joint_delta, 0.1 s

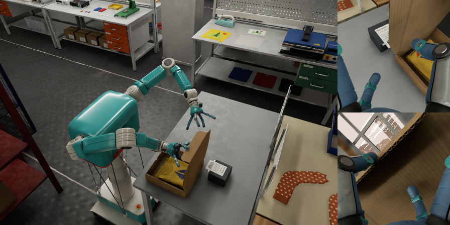R joints 123 14 -123 100 -158 96 142, 578 -7 1094, 98 -3 21, 21 0 -98, 68, tips 0 -39 123, 96 0 108, 0 42 123, -93 0 111. L joints 106 87 -104 112 -64 19 -50, 549 255 1062, 61 -58 -54, -13 -75 65, 69, tips 0 42 123, 96 0 109, 0 -41 123, -96 0 108. Torso joints 392. Base. Camera 892 -790 2131, -36 66 -66, 89 46 -3

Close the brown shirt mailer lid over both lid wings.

R498499500498503497497485t500506499i500500500m500500500r497500497 L499499501499501500499501t500500500i501500500m500500500r500500500 B500500500
